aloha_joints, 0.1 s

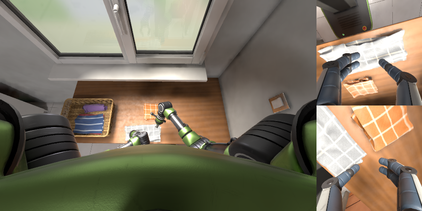R joints -32 -4 79 30 -92 56, 323 -15 103, 10 -1 -99, 88 -47 10, 44, tips 0 -31 146, 12 30 146, -12 30 147. L joints -59 -29 95 -35 -92 -42, 206 160 94, 10 0 -99, 34 94 4, 43, tips 0 31 145, 12 -29 147, -12 -30 147. Torso joints 841. Base. Head 0 69. Camera 87 1 1071, 36 0 -93, 0 -100 0
[-1.027, -0.504, 1.659, -0.607, -1.604, -0.738, 0.34, 0.000, 0.031, 0.145, 0.012, -0.029, 0.147, -0.012, -0.030, 0.147, -0.556, -0.075, 1.386, 0.528, -1.606, 0.971, 0.35, 0.000, -0.031, 0.146, 0.012, 0.030, 0.146, -0.012, 0.030, 0.147, 0.841, 0.000, 0.000, 0.000, -0.001, 1.200]

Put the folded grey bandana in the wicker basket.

[-1.058, -0.491, 1.642, -0.573, -1.638, -0.680, 0.35, 0.000, 0.031, 0.145, 0.012, -0.030, 0.147, -0.012, -0.030, 0.147, -0.601, -0.047, 1.340, 0.611, -1.480, 1.152, 0.35, 0.000, -0.031, 0.146, 0.012, 0.030, 0.146, -0.012, 0.030, 0.146, 0.841, 0.000, 0.000, 0.000, -0.001, 1.199]
